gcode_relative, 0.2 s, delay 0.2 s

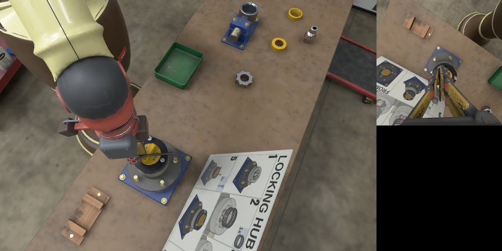R 466 -372 185, 1 -1 -100, -44 90 -2, 4. Camera 629 -487 726, -13 38 -91, 94 35 1

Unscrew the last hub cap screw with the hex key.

G91 G1 X-2.3 Y0.8 Z0.1 A-0.3 B0.2 C25.4 S0.0
